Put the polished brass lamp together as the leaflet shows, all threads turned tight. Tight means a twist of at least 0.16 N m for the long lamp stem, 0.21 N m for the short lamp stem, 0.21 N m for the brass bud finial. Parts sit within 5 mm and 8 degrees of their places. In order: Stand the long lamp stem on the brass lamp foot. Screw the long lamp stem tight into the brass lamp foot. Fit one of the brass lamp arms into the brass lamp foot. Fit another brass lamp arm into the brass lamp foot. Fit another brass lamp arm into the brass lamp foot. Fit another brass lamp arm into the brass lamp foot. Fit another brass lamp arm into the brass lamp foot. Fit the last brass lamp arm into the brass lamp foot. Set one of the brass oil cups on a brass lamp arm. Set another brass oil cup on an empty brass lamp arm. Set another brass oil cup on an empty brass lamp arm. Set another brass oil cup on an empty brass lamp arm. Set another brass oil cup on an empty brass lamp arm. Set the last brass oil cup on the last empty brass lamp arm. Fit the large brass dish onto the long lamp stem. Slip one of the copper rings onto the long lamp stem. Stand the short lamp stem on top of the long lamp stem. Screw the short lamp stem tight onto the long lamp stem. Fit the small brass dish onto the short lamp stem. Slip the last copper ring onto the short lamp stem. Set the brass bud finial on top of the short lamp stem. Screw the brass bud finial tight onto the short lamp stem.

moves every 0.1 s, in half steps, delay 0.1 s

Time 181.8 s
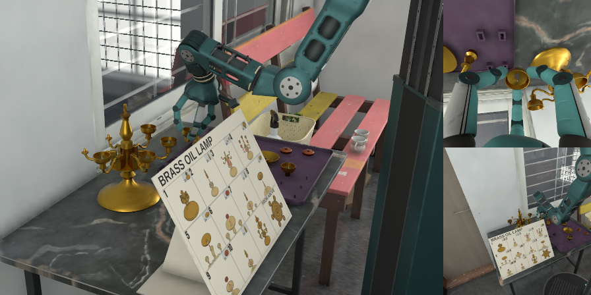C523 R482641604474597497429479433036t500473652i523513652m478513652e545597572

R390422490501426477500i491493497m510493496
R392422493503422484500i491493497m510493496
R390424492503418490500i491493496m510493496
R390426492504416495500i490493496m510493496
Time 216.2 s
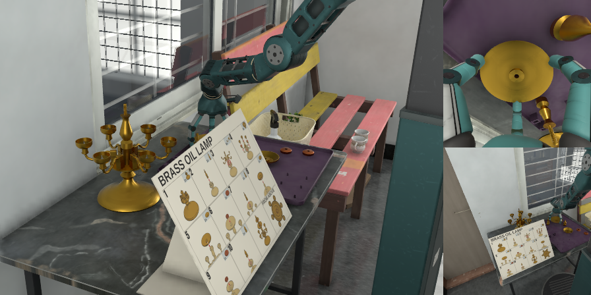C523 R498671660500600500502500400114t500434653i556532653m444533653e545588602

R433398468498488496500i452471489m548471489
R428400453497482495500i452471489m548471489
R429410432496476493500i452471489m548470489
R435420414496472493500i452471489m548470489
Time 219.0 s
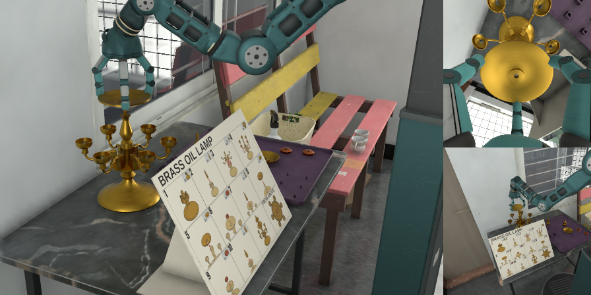C523 R448608572501600500594499466114t500434653i556532653m444533653e523580568

R497508526i454468489m546467489
R499506512i454468489m546467489
R501508502i454468489m546467489
R502510499i454468489m546467489
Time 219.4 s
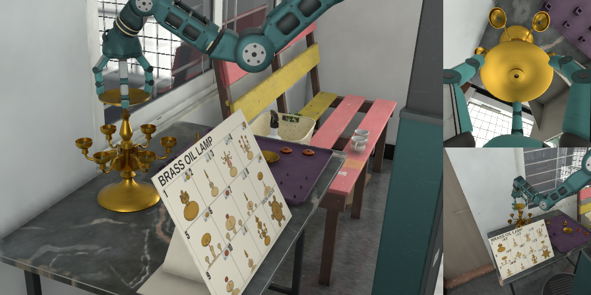C523 R446610578500600500594500466114t500434653i556532653m444532653e523579571

R500510500i454468489m546467489
Ri454468489m546467489
Ri454468489m546467489
R500498500i454468489m546467489
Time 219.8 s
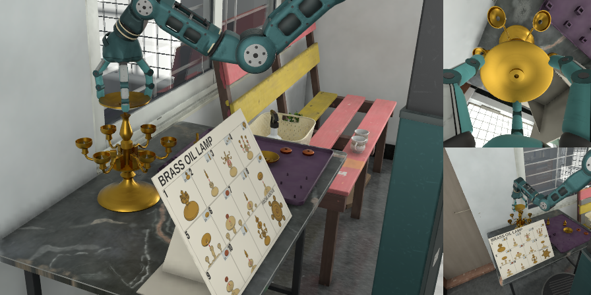C523 R446612578501600500594499466114t500434653i556532653m444533653e524580571

Ri454468489m546467489
R500500500i454468489m546467489
R500512500i454468489m546467489
R500526500i454468489m546467489
R500528500i455468489m546467489
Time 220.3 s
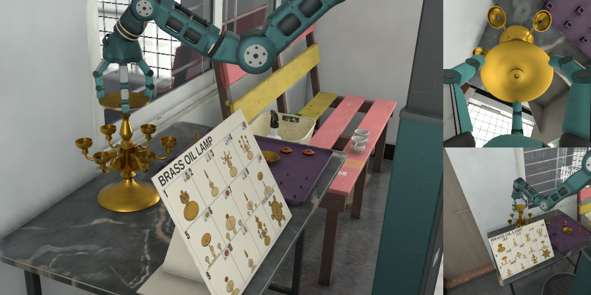C523 R446613578500600500594500466114t500434653i556532653m444533653e524580571

R500522500i455468489m546467489
R501514502i455468489m546467489
R501506502i455468489m546467489
R500502500t500537496i455468489m546467489
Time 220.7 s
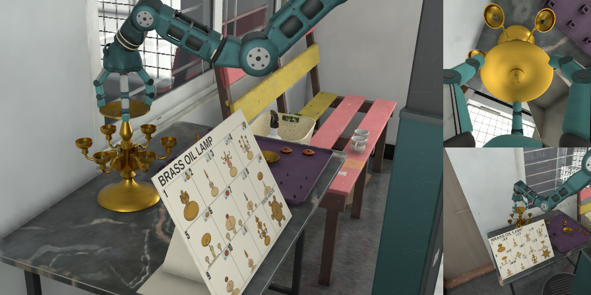C523 R446618578500600500594500466114t500434653i556532653m444533653e525582571

Ri455468489m546467489
Ri455468489m545467489
Ri455468489m545466489
Rt500529499i465476495m536475495
Rt500510501i488491501m512491501
Rt500499500i501500500m499500500
R500502500500502500500t500499500
Rt500498500i501501500m499501500
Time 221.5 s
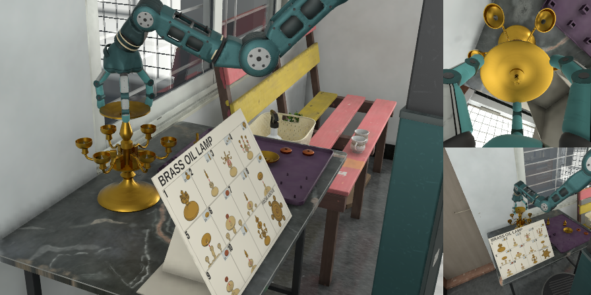C523 R446619578500600500594500466117t500433653i557533653m442533653e526582571

R500500500500502500500t500498500i501501500m499501500
Rt500494499i504502500m496502500
R500500500500502500500t500493499i507504500m492504500
Ri506503500m494503500
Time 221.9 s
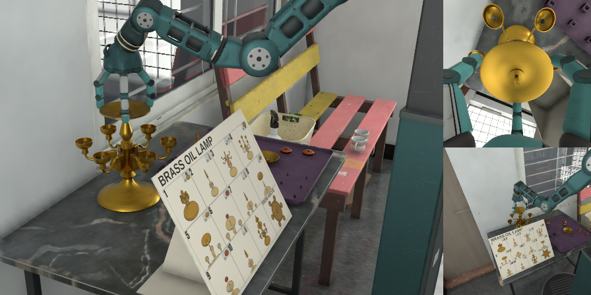C523 R446619578500600500594500465123t500429653i560534653m440535653e526582571

R500496500500498500500t500498500m497501500
R501490502500496500500
R501484502
R500484500
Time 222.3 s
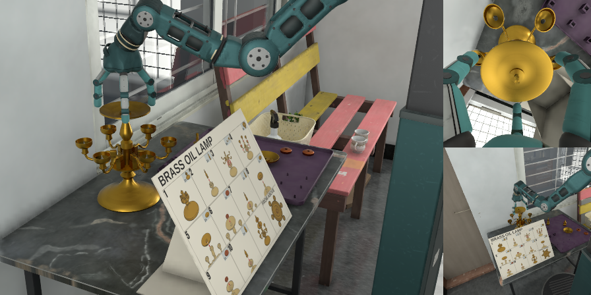C523 R446618578500600500594500466135t500424652i565538653m435538653e525582571

R500488500
R500496500
hold
hold
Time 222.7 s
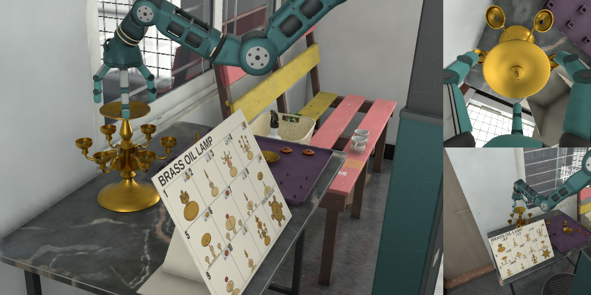C523 R446616578500600500594500466135t500424652i565538653m435538653e525581571

R508490503499508503500t500505500i498499500m502499500
R521482510498518505500t500511500i493496500m507496500
R543484524499526503500t500513500i490494500m510494500
R568492538499534498500i490494500m510494500
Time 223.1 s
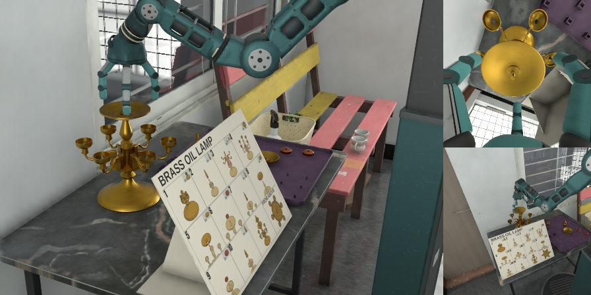C523 R449613580498600499591502458123t500432652i561535653m439535653e526582571

R586500547497544495500t500505500i490494500m510494500
R594506552499550494500t500503500i490494500m510494500
R598512554501552493500t500504500i490494500m510494500
R599518556501554493500t500506500i490494500m510494500
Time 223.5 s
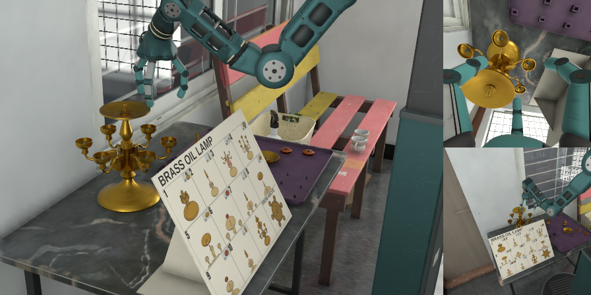C523 R468613590500600499572499430099t500439652i548528653m451528653e535589574

R596524555501556493500t500508500i490494500m510494500
R596526555500558496500t500509500i490494500m510494500
R596528555500560496500t500508500i489494500m511494500
R596528555502562495500t500510500i489494500m511494500
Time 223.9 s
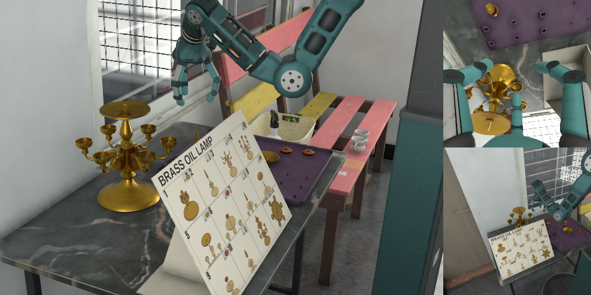C523 R489618602502600498537497407074t500449652i537521653m463521653e547596576

R596530555503562496500t500512500i495497500m505497500
R596532555501562497500t500512500i496498500m504497500
R594534554501562497500t500511500
R594536554501560497500t500507498i487493496m513493496
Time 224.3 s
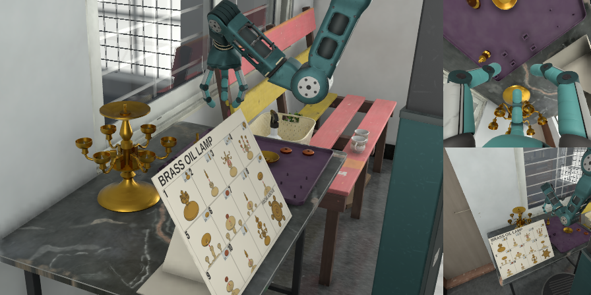C523 R510625613502600497491497400053t500463652i529517653m471517653e559600578

R594540554501558497500t500501500i499499500m501499500
R591542553501558497500t500504499i496498498m504498498
R588544552503558496500t500501501i505503501m495503501
R588546552503556496500
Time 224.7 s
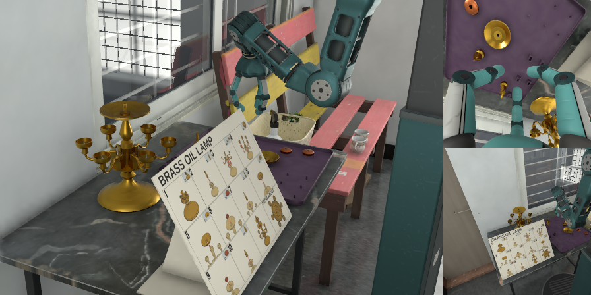C523 R529634625501600496449497414041t500468652i524514651m476514651e569602578

R586548553504554498500
R586550553504552498500i502501501m498501501
R584554552504550498500
R584556552504550498500
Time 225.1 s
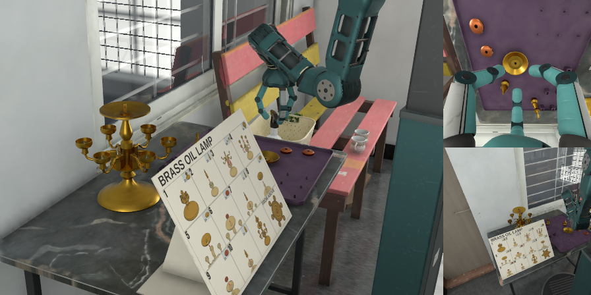C523 R548644636501600497419499441047t500468652i527516652m473516652e575603579

R582556553504548498500
R579558552504546498500
R575560548503542501500
R565562542503536501500
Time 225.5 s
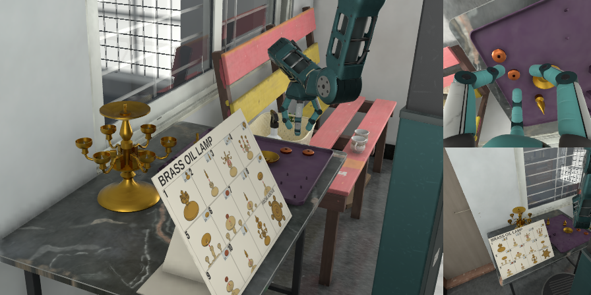C523 R566657647500600499404500473048t500468652i528516652m472516653e576602583

R543556528504522498500
R520546514504510498500
R505526506502504499500
hold
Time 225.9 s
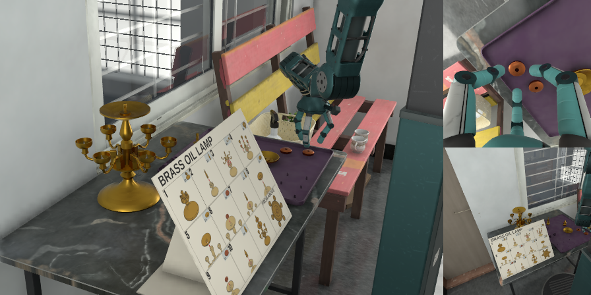C523 R574668652500600500401500487048t500468652i528516652m472516653e577601588

R498500501
hold
R499502498
R499510498
R500518500500498500500
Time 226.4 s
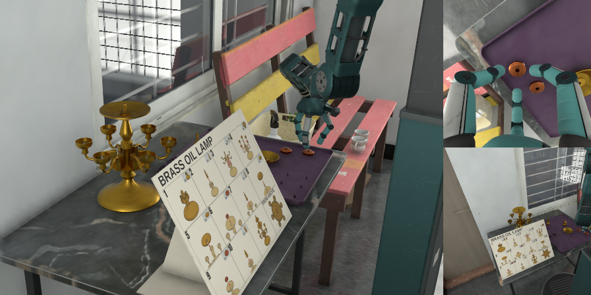C523 R574668653500600500401500488048t500468652i528516652m472516653e577601588

R500526500
R500530500
R500528500
R500520500
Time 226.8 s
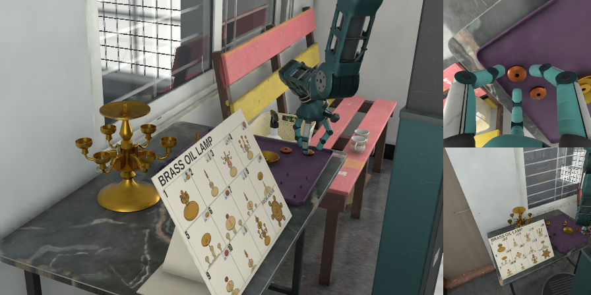C523 R574674652500600500401500487048t500468652i528516652m472516653e576601589

R500510500
hold
hold
Rt500503500i498499500m503499500
Rt500508500i493496500m507496500
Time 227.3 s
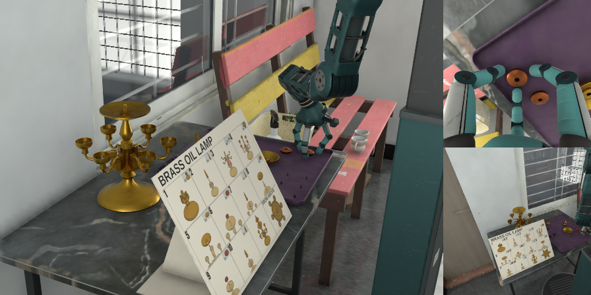C523 R574676652500600500401500487048t500468652i528516652m472516653e576601590

Rt500512500i490494500m511494500
Rt500506500i495497500m505497500
Rt500504498i494497497m506496497
Rt500509495i487493493m513492493
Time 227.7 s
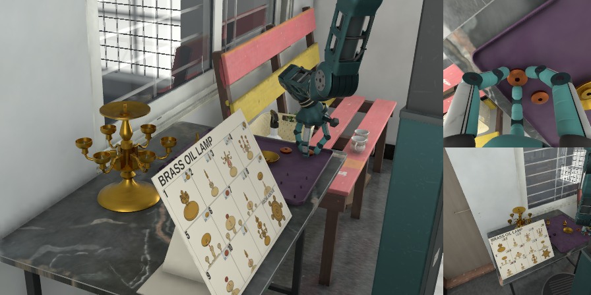C523 R574676652500600500401500487033t500476653i522513653m478513653e576601590

Rt500515493i481489490m519489489
Ri483490491
Rt500513494m518490491
hold
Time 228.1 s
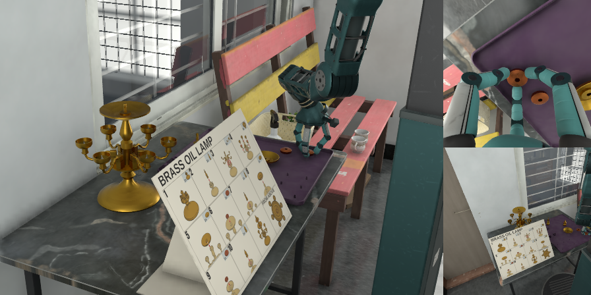C523 R574677652500600500401500487030t500477652i521512652m480512652e576601590

hold
R496482497501506502500
R490462489504514503500
R468444467509538509500
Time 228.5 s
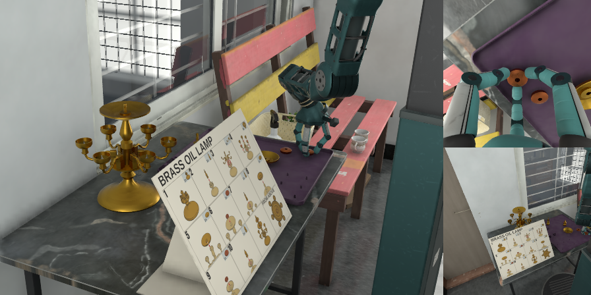C523 R574675652499600500401500489030t500477652i521512652m480512652e576601589

R446432444518560518500
R426430427530560530500
R416434419537552540500
R412438416532544547500
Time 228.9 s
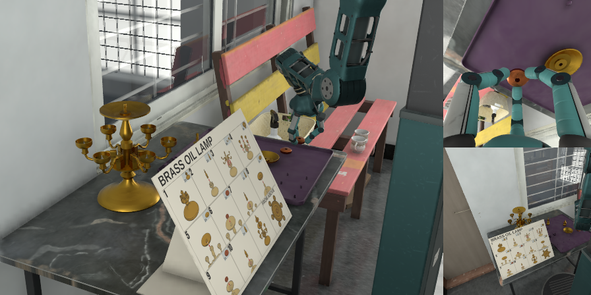C523 R563661643489598517404486523030t500477651i521512652m480512652e579603577

R409438420522540554500
R406438426510540557500
R402438432499540556500
R396438438486540554500
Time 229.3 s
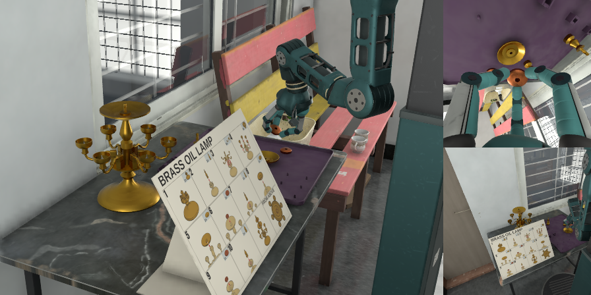C523 R543648626466584542427448545030t500477651i521512652m480512652e591602560

R391438442476540550500
R388440448467538545500
R384442450461534539500
R383446448460528528500
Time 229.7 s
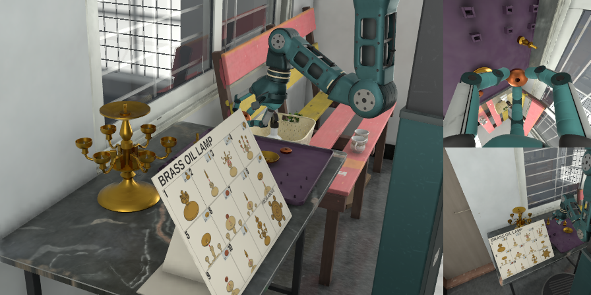C523 R520634614450575543466437570030t500477652i520512652m480512652e591603564

R381452445460524518500
R381456443460520509500
R378456442459518502500
R377454445461516493500
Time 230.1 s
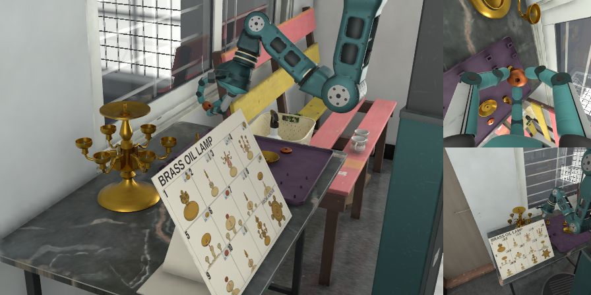C523 R495624602447579532489457590030t500477652i520512652m480512652e575603574

R378452446462518485500
R377450449463520476500
R380448450467520465500
R398452456473518458500
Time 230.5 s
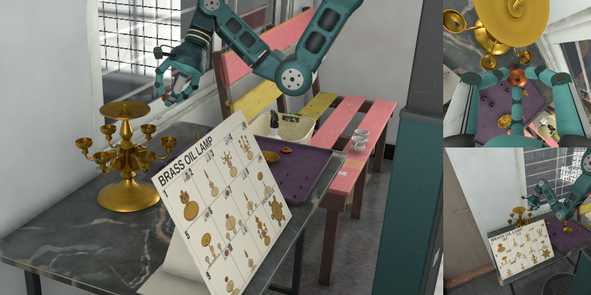C523 R469614590461591515500484599030t500477651i520512652m480512652e545594582

R419458462479516457500
R438470468485516461500
R460492477490512471500
R479510488494508483500
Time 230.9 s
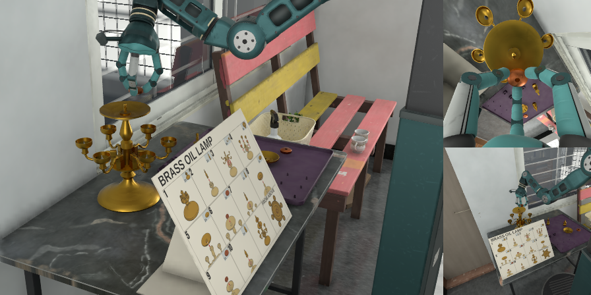C523 R452606581493600503510498599030t500477651i520512652m480512652e518573584

R490510494
hold
R500500500
hold
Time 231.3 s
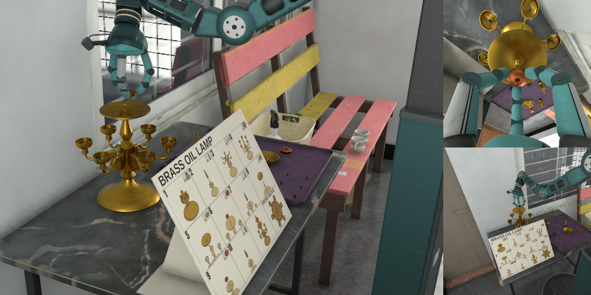C523 R449608579501600500513500599030t500477651i520512652m480512652e514567584

R498502501
R490510498
R487514495
R488516495
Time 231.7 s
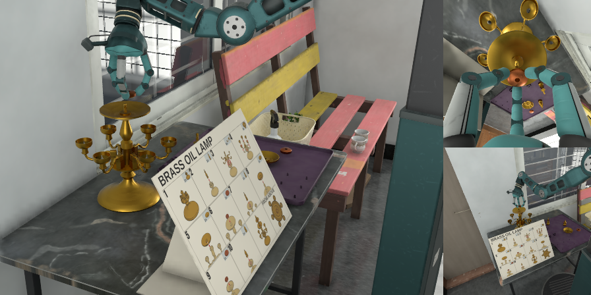C523 R448609579500600500513500599030t500477651i520512652m480512652e513567584

R492514497
R495510498
R499508498
R500510500
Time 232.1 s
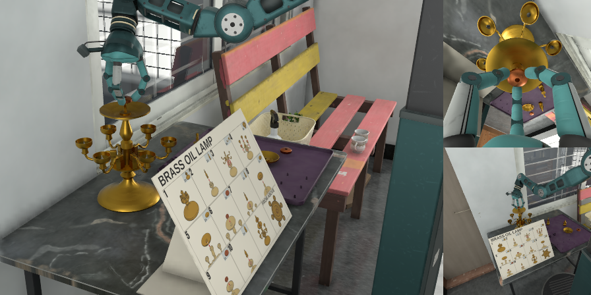C523 R446612578500600500513500599030t500477651i520512652m480512652e512565584

R501510502
hold
hold
hold
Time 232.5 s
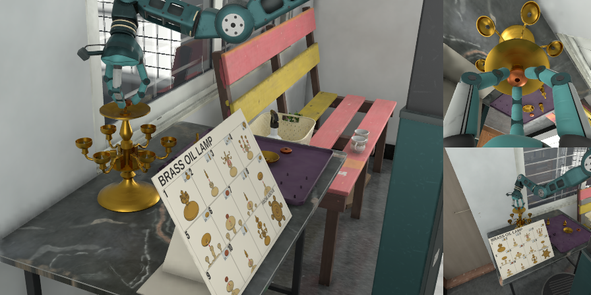C523 R446614578500600500513500599030t500477652i520512652m480512652e513566584

hold
R500510500
R500518500i484490491m517489491
R500520500i484490491m517489491
R500516500i484490492m517489491
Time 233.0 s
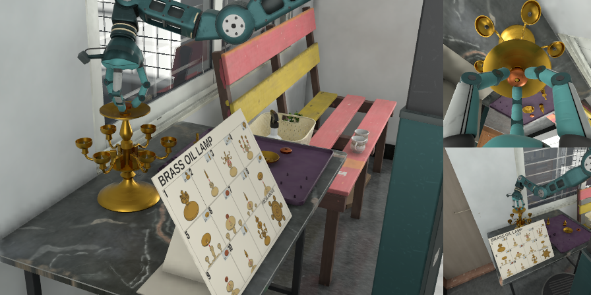C523 R446616578500600500513500599030t500477652i520512651m480512652e513566583

R500510500i484490492m517489491
R500504500i484490492m517489491
Ri484490492m517489491
Ri484490492m517489491
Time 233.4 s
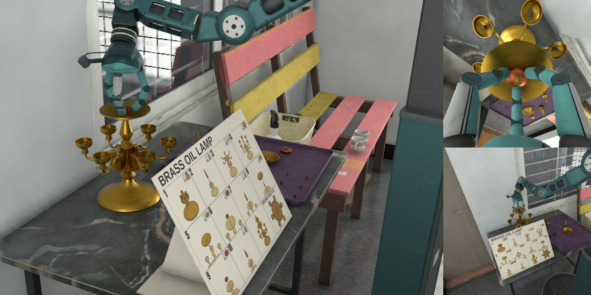C523 R446618578500600500513500599030t500477651i520512651m480512652e513567583

Ri484490492m517488491
Ri484490492m517488491
R501502502t500510496i488492494m513491494
R501502502500502500500t500503499i496497498m504497498
R500500500t500499500i501500500m499500500
Rt500499500m499501500
R500500500500502500500t500498500i501501500m499501500
Rt500498500i502501500m498501500
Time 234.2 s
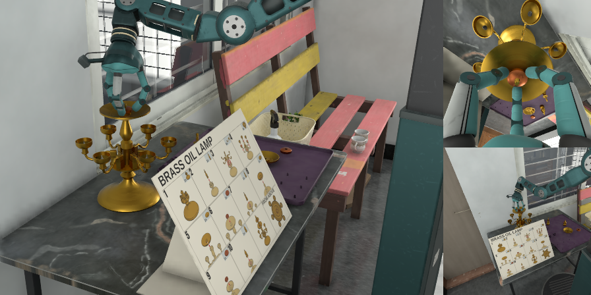C523 R446618578500600500514500599034t500475652i522513652m478513652e513567583

R500498500t500497500i503501500m498501500
R503480501500502500500
R510462506499506503500t500498500i502501500m498501500
R543466528498516501500t500498500m498501500
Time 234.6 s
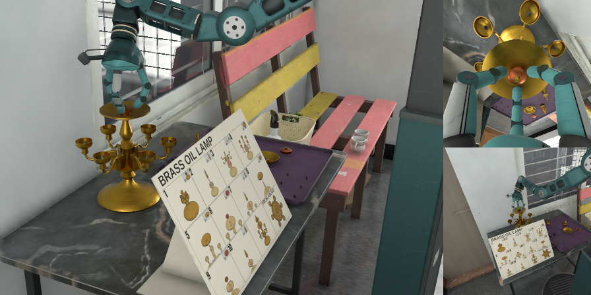C523 R447615578500600500516500599040t500472652i524514652m476514652e514567583

R577480553499528498500
R602496570500544500500i501501500
R611512577500558500500
R610530579500574500500
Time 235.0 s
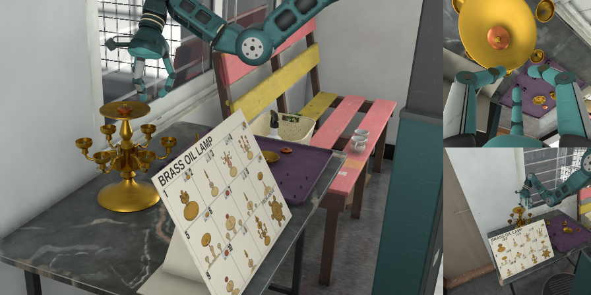C523 R463612590498600500541501591043t500470652i526515652m474515652e526580587

R600542580503586501500
R584552584503592501500
R567558585501594502500
R547568591498596501500
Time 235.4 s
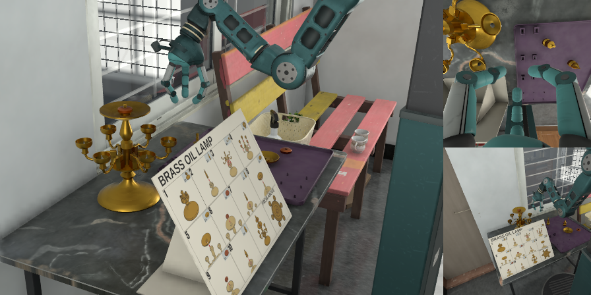C523 R483621608498600501587501549043t500470652i526515652m474515652e549594588

R531578594497594499500
R514588596499590498500
R503594592500582496500
R498586568501558497500
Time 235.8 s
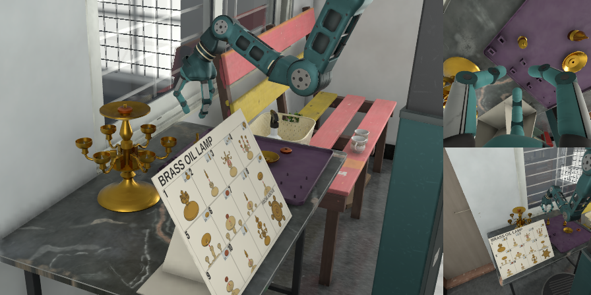C523 R489639628499600500598501483043t500470652i526515652m474515652e559598587

R494570538502532499500
R496540515503514501500
R498514505
R500502500
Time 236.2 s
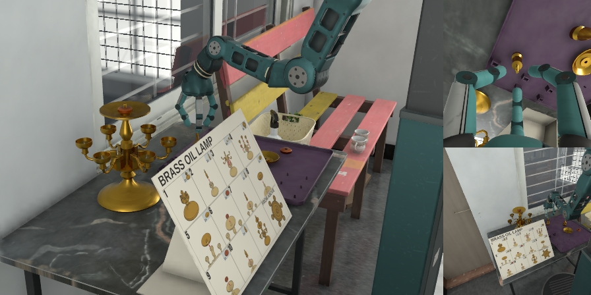C523 R488651635500600500592500461043t500470652i526515652m474515652e557597589

hold
R499502498
R499518498
R499538498
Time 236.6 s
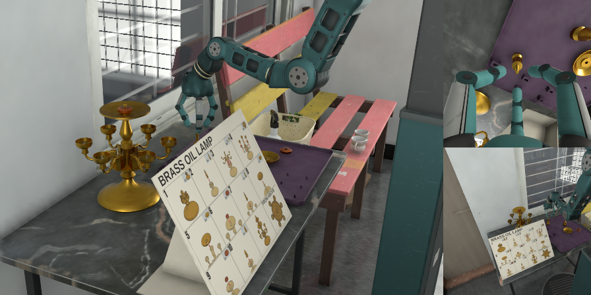C523 R488651635500600500592500461043t500470652i526515652m474515652e558598589

R500560500
R500574500500500500500
R500578500
R500574500
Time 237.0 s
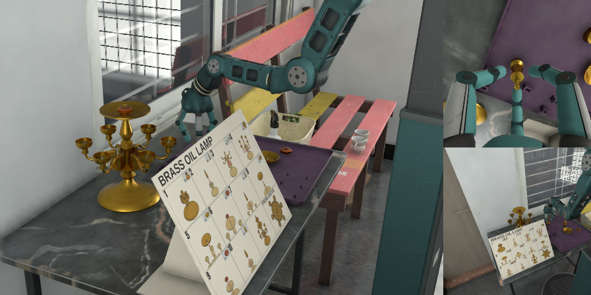C523 R488665635500600500592500461043t500470652i526515652m474515652e557597589

R500558500
R500538500
R500518500
hold
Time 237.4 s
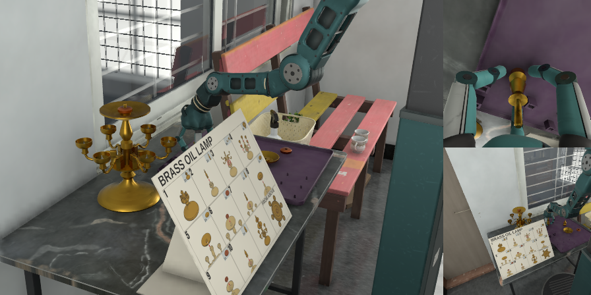C523 R488676635500600500592500461043t500470652i526515652m474515652e554596591

hold
Rt500501500i499499500m501499500
Rt500507500i494497500m506496500
Rt500511500i491495500m510494500
Rt500511500i491495500m510494500
